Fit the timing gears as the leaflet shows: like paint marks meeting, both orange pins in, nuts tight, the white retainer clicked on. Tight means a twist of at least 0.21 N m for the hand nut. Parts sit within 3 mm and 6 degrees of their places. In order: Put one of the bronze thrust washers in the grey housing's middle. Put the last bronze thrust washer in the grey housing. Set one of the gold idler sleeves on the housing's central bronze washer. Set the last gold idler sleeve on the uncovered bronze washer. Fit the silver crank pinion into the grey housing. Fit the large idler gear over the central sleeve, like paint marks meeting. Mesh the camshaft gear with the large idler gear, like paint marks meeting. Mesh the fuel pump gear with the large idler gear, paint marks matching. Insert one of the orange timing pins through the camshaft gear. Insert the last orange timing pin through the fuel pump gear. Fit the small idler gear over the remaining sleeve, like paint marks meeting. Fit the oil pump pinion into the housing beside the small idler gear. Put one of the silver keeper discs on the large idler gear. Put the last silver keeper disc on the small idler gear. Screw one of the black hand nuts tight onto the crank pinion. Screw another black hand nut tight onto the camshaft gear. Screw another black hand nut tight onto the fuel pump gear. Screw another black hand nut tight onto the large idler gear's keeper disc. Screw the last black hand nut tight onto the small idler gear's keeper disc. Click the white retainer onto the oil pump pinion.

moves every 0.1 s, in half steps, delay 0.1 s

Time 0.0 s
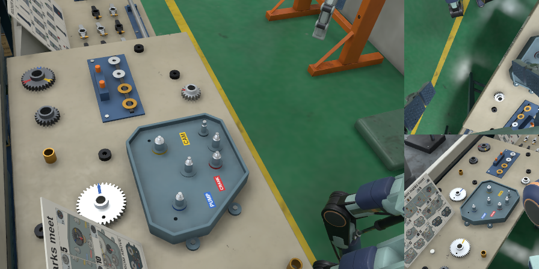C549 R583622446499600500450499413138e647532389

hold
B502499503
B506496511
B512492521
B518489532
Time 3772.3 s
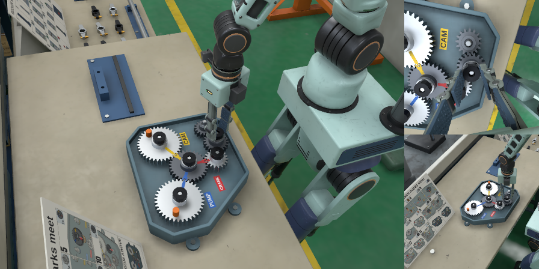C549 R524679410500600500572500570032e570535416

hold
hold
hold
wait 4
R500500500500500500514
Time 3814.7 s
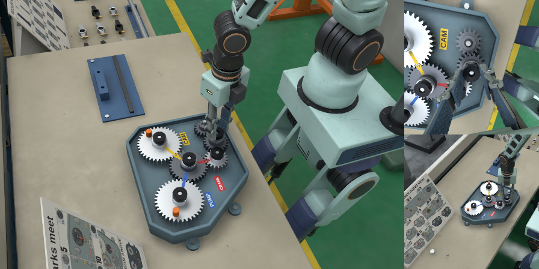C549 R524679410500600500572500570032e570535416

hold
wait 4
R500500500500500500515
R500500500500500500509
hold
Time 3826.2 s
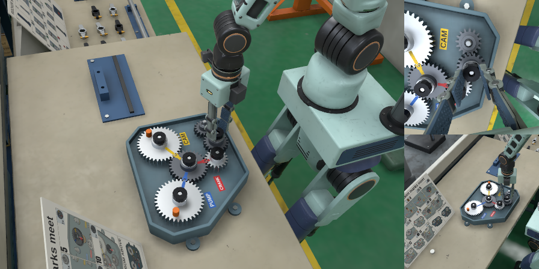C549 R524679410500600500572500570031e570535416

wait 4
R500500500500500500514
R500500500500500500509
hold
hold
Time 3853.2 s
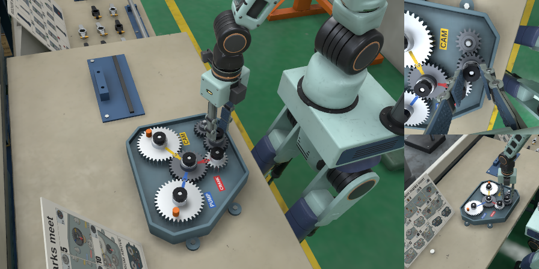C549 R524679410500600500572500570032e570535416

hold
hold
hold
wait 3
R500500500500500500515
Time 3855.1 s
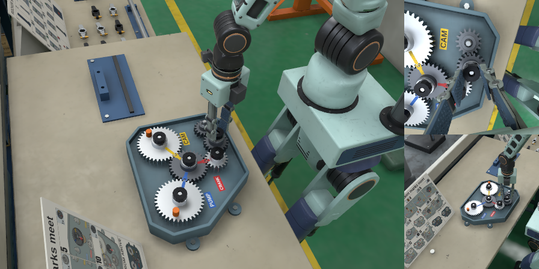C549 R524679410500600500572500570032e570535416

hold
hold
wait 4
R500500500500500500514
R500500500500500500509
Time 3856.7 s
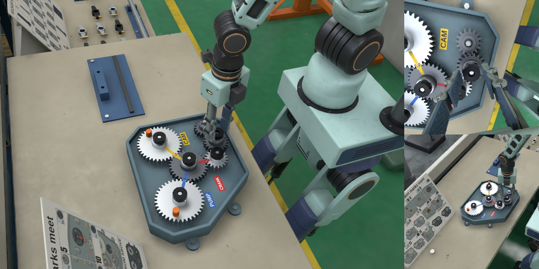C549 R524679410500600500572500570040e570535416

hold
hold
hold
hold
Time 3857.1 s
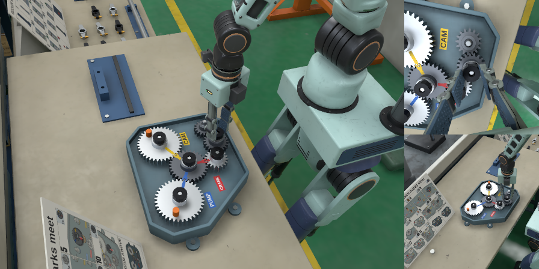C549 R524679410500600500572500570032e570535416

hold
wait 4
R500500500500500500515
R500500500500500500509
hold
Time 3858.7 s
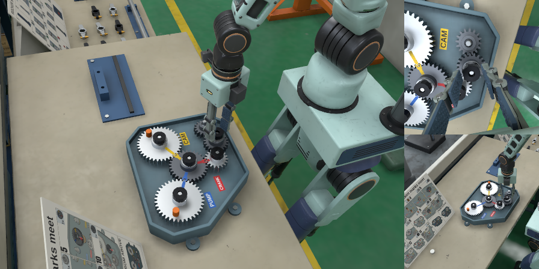C549 R524679410500600500572500570039e570535416

hold
hold
hold
hold
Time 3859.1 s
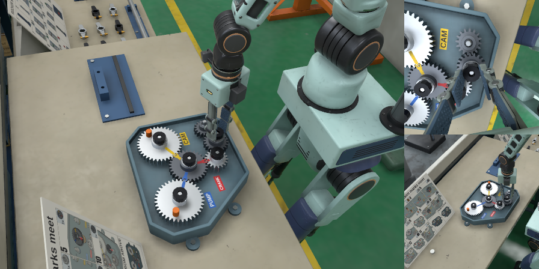C549 R524679410500600500572500570031e570535416

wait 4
R500500500500500500514
R500500500500500500509
hold
hold
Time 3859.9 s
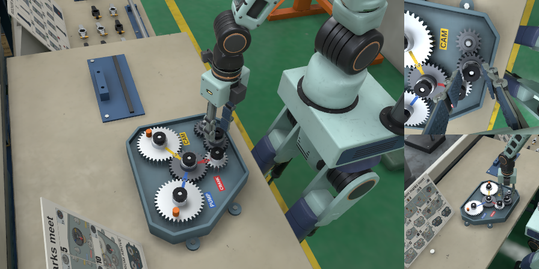C549 R524679410500600500572500570041e570535416

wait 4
R500500500500500500478
hold
hold
hold
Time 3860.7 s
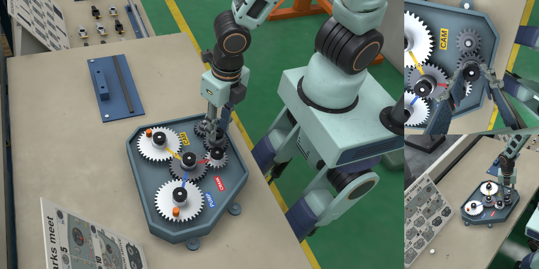C549 R524679410500600500572500570032e570535416

hold
hold
hold
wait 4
R500500500500500500515
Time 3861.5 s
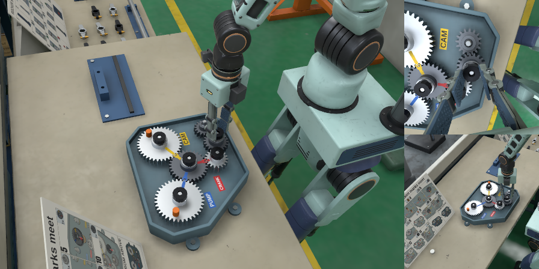C549 R524679410500600500572500570031e570535416

R500500500500500500509
hold
hold
hold
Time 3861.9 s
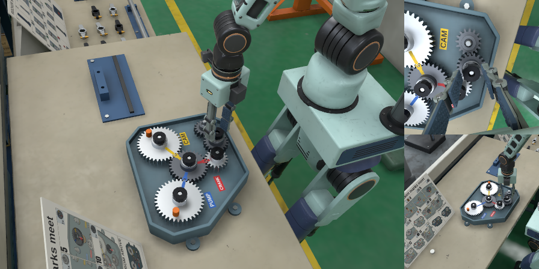C549 R524679410500600500572500570040e570535416

hold
hold
hold
R500500500500500500478
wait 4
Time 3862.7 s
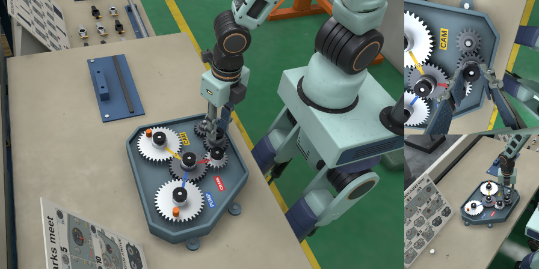C549 R524679410500600500572500570032e570535416

hold
hold
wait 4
R500500500500500500515
R500500500500500500509
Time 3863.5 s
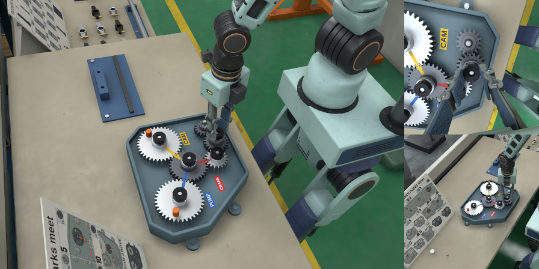C549 R524679410500600500572500570031e570535416

hold
hold
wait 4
R500500500500500500478
hold
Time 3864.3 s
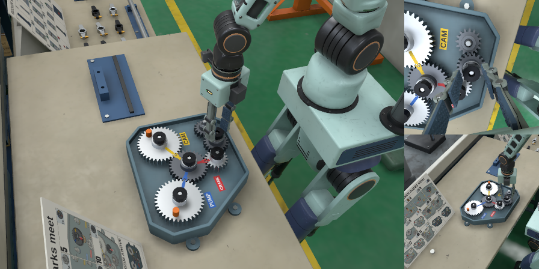C549 R524679410500600500572500570040e570535416

hold
hold
hold
hold
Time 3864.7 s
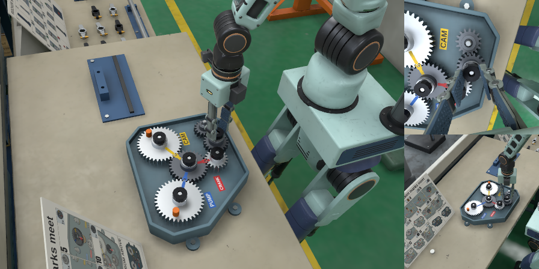C549 R524679410500600500572500570032e570535416

hold
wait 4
R500500500500500500515
R500500500500500500509
hold
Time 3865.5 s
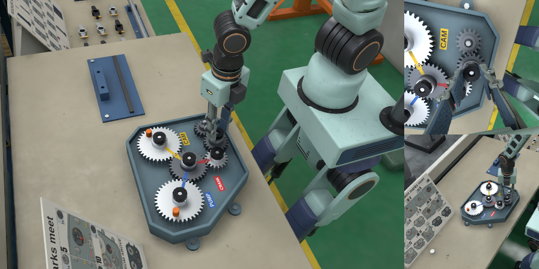C549 R524679410500600500572500570036e570535416

hold
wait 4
R500500500500500500478
hold
hold
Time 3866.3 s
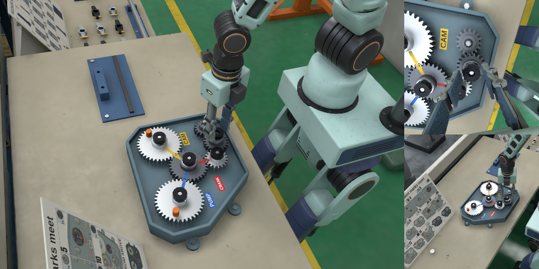C549 R524679410500600500572500570039e570535416

hold
hold
hold
hold
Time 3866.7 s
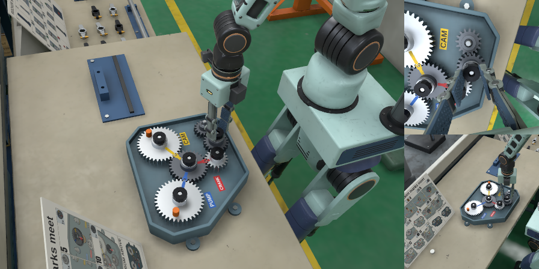C549 R524679410500600500572500570031e570535416

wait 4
R500500500500500500515
R500500500500500500509
hold
hold
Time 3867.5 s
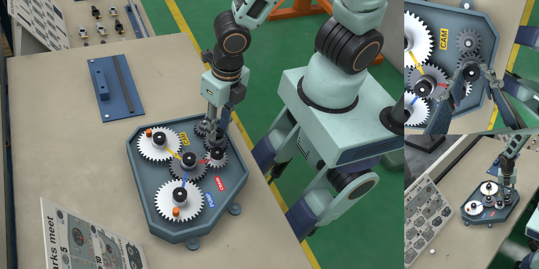C549 R524679410500600500572500570038e570535416

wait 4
R500500500500500500478
hold
hold
hold
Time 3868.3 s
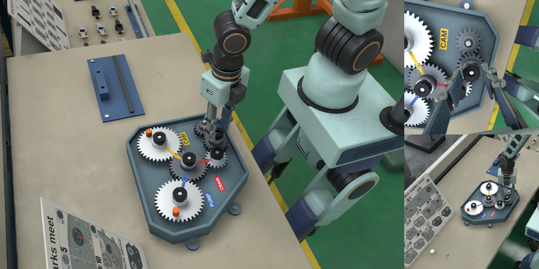C549 R524679410500600500572500570034e570535416

hold
hold
hold
hold
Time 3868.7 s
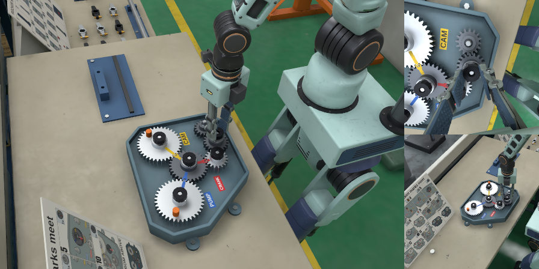C549 R524679410500600500572500570031e570535416

hold
hold
hold
R500500500500500500515
R500500500500500500509
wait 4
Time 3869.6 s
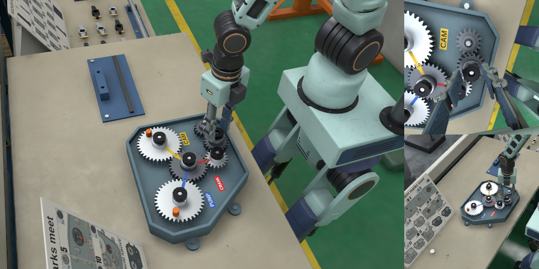C549 R524679410500600500572500570040e570535416

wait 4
R500500500500500500478
hold
hold
hold
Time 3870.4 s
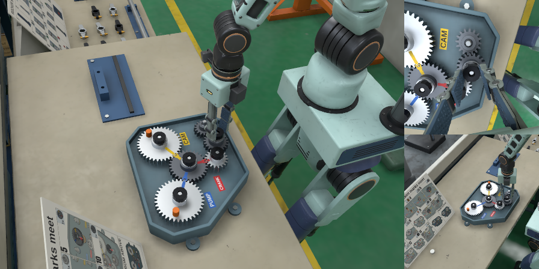C549 R524679410500600500572500570032e570535416

hold
hold
hold
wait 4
R500500500500500500515
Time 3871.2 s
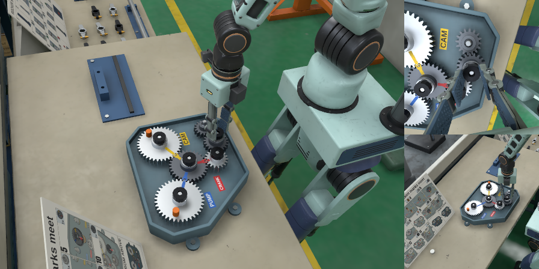C549 R524679410500600500572500570031e570535416

R500500500500500500509
hold
hold
hold
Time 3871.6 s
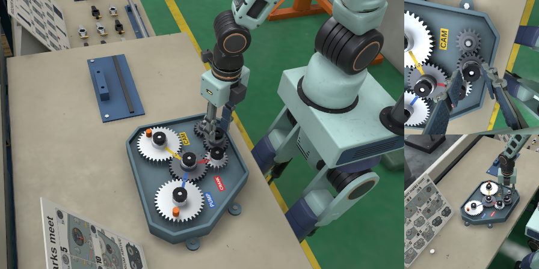C549 R524679410500600500572500570040e570535416

hold
hold
hold
R500500500500500500478
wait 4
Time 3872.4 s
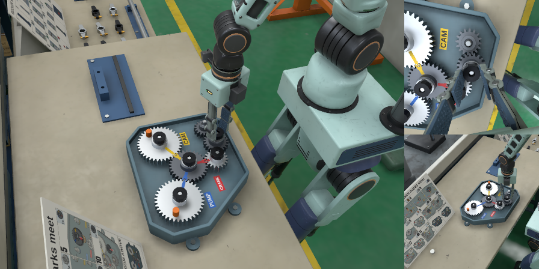C549 R524679410500600500572500570032e570535416

hold
hold
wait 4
R500500500500500500515
R500500500500500500509
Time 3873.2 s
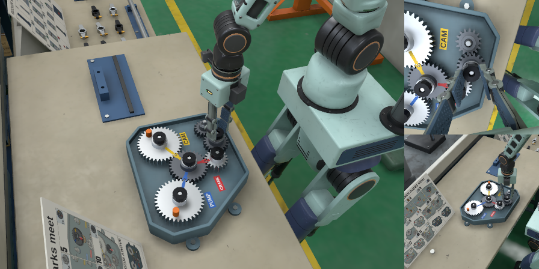C549 R524679410500600500572500570031e570535416

hold
hold
hold
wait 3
R500500500500500500478
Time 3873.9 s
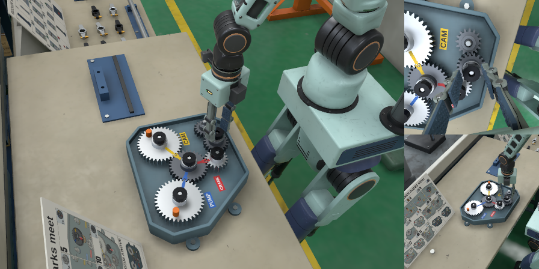C549 R524679410500600500572500570040e570535416

hold
hold
hold
hold
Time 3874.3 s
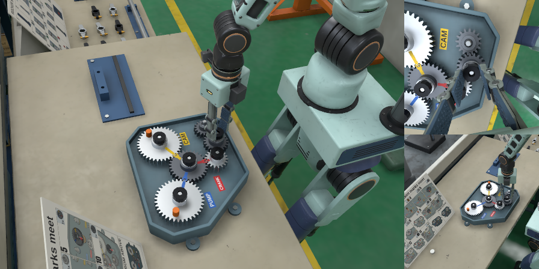C549 R524679410500600500572500570032e570535416

hold
hold
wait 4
R500500500500500500515
R500500500500500500509
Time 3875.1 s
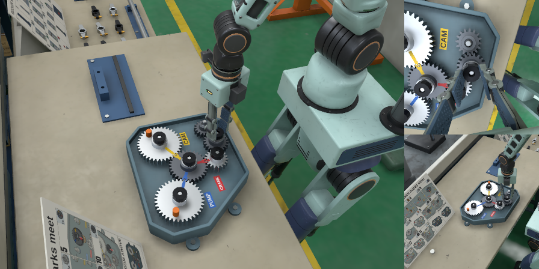C549 R524679410500600500572500570031e570535416

hold
hold
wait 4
R500500500500500500478
hold
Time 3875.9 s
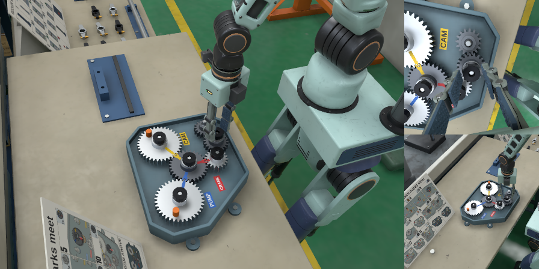C549 R524679410500600500572500570040e570535416

hold
hold
hold
hold
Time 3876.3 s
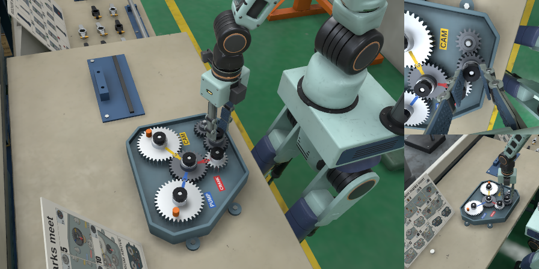C549 R524679410500600500572500570032e570535416

hold
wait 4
R500500500500500500515
R500500500500500500509
hold
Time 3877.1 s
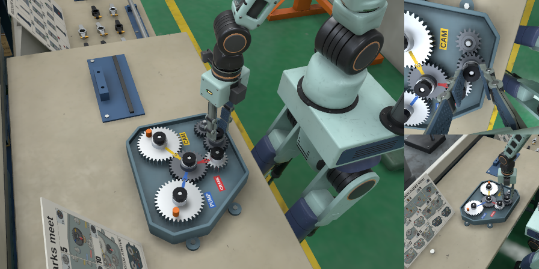C549 R524679410500600500572500570032e570535416

hold
hold
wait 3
R500500500500500500478
hold
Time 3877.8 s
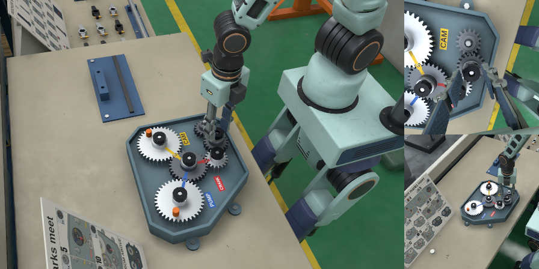C549 R524679410500600500572500570040e570535416

hold
hold
hold
hold
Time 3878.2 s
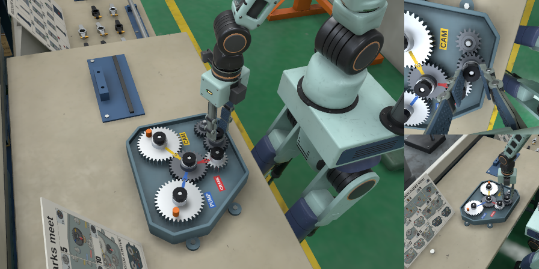C549 R524679410500600500572500570031e570535416

hold
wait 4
R500500500500500500514
R500500500500500500509
hold
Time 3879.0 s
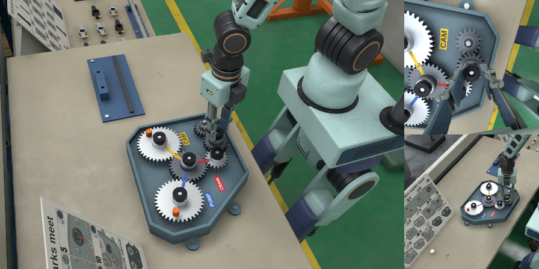C549 R524679410500600500572500570038e570535416

hold
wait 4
R500500500500500500478
hold
hold
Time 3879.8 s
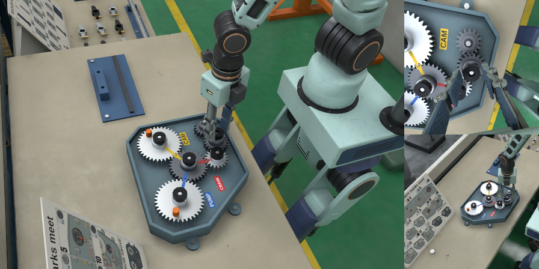C549 R524679410500600500572500570037e570535416

hold
hold
hold
hold
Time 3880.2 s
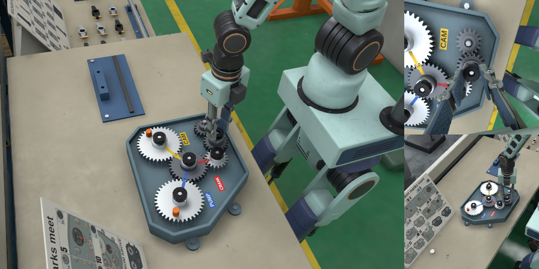C549 R524679410500600500572500570031e570535416

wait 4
R500500500500500500514
R500500500500500500509
hold
hold
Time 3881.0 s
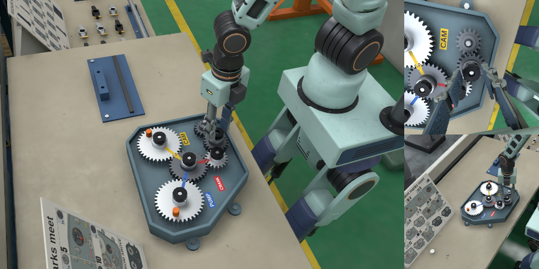C549 R524679410500600500572500570041e570535416

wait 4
R500500500500500500478
hold
hold
hold
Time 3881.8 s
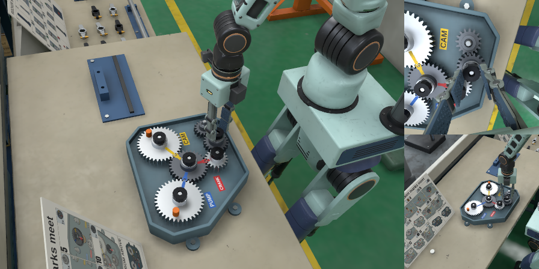C549 R524679410500600500572500570032e570535416

hold
hold
hold
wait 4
R500500500500500500515
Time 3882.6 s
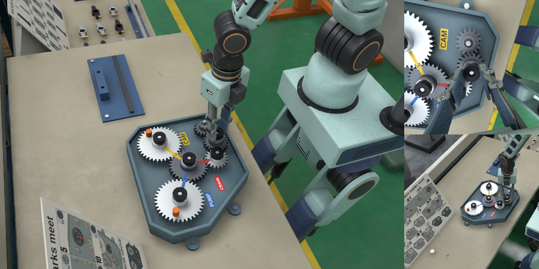C549 R524679410500600500572500570031e570535416

R500500500500500500509
hold
hold
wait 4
R500500500500500500478
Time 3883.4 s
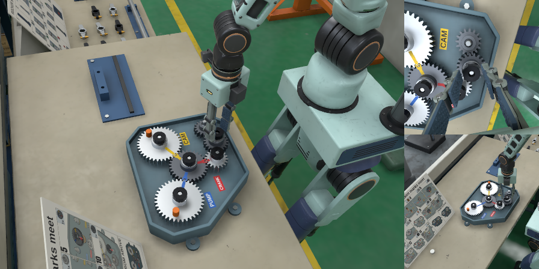C549 R524679410500600500572500570040e570535416

hold
hold
hold
hold
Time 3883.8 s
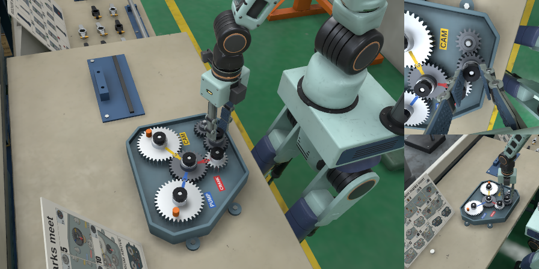C549 R524679410500600500572500570032e570535416

hold
hold
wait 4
R500500500500500500514
R500500500500500500509
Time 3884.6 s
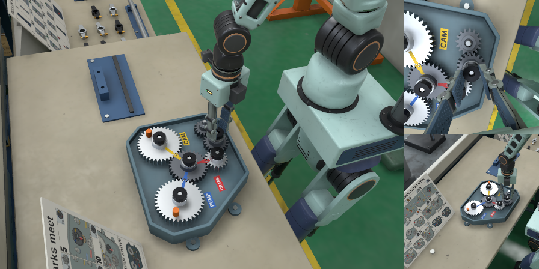C549 R524679410500600500572500570032e570535416

hold
hold
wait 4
R500500500500500500478
hold
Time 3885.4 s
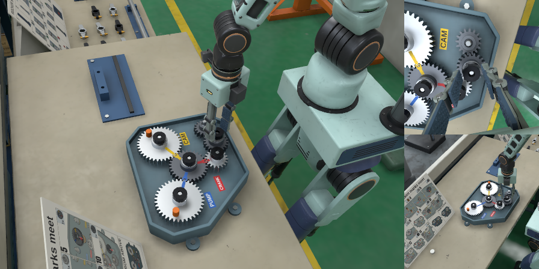C549 R524679410500600500572500570040e570535416

hold
hold
hold
hold
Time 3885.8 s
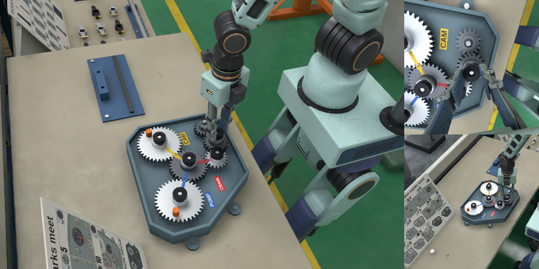C549 R524679410500600500572500570032e570535416

hold
hold
hold
hold
hold
R500500500500500500515
R500500500500500500509
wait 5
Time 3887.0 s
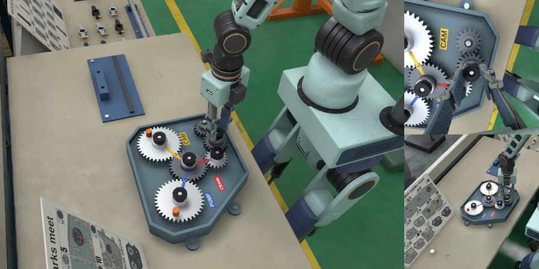C549 R524679410500600500572500570035e570535416

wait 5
R500500500500500500478
hold
hold
hold
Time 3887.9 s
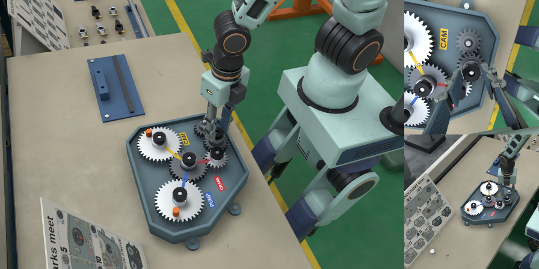C549 R524679410500600500572500570034e570535416

hold
hold
hold
hold
